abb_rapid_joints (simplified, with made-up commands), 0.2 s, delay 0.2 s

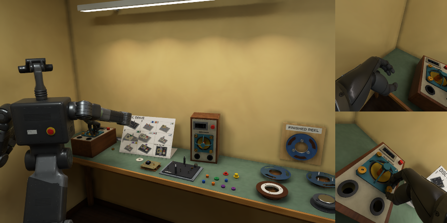R joints 59 43 -75 124 30 -101 95, 418 -173 154, 1 0 -100, 91 -40 1, 14, tips 14 32 124, 24 61 126, 6 61 125, -10 43 56, -22 42 51. L joints 5 24 -9 138 25 -79 67, 403 131 221, 25 -66 -71, -94 -35 0, 29, tips 15 -25 124, 24 -68 125, 6 -69 126, -10 -40 66, -21 -39 60. Torso joints 369. Base. Camera -1505 -610 836, 96 -7 -26, -8 -100 -2
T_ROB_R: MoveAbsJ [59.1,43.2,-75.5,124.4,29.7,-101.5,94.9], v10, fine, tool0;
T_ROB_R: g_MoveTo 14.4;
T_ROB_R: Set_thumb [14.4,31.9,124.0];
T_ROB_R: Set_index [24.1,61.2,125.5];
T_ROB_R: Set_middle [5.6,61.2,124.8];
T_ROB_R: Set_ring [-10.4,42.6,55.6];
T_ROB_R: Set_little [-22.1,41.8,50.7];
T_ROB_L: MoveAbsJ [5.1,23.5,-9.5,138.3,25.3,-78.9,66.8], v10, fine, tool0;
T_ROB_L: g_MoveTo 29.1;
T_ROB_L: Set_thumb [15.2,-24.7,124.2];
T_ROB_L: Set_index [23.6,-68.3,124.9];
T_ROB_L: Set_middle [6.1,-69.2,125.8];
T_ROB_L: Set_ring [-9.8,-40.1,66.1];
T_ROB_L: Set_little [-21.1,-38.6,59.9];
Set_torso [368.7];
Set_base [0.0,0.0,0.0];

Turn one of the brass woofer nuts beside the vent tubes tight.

T_ROB_R: MoveAbsJ [59.9,46.9,-75.4,126.1,31.3,-94.0,86.6], v80, fine, tool0;
T_ROB_R: g_MoveTo 18.8;
T_ROB_R: Set_thumb [14.2,30.2,124.1];
T_ROB_R: Set_index [24.6,64.1,125.6];
T_ROB_R: Set_middle [5.6,64.3,124.5];
T_ROB_R: Set_ring [-10.7,42.4,55.7];
T_ROB_R: Set_little [-21.6,41.8,50.6];
T_ROB_L: g_MoveTo 29.2;
T_ROB_L: Set_thumb [15.2,-24.1,124.2];
T_ROB_L: Set_ring [-9.8,-40.2,65.5];
T_ROB_L: Set_little [-20.8,-38.6,60.0];
Set_base [0.1,0.0,0.0];
